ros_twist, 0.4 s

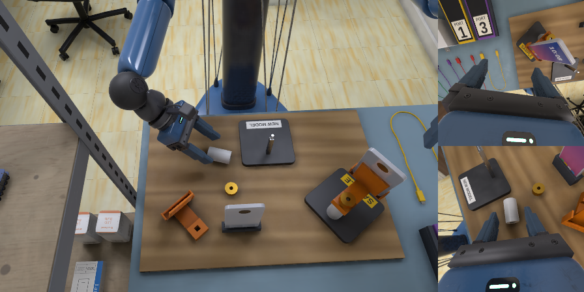R 492 -142 888, 21 68 -71, 95 -30 0, 56. L 622 269 1086, 10 -2 -99, -35 -93 -2, 94. Base. Camera 838 -128 1509, -49 1 -87, 5 100 -1

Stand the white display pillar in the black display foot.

right_twist: {linear: {x: 0.006, y: 0.019, z: -0.050}, angular: {x: 0.00, y: 0.00, z: 0.00}}
right_gripper: {position: 0.023}
left_twist: {linear: {x: 0.000, y: 0.000, z: 0.000}, angular: {x: 0.00, y: 0.00, z: 0.00}}
left_gripper: {position: 0.094}
cmd_vel: {linear: {x: 0.000, y: 0.000}, angular: {z: 0.000}}
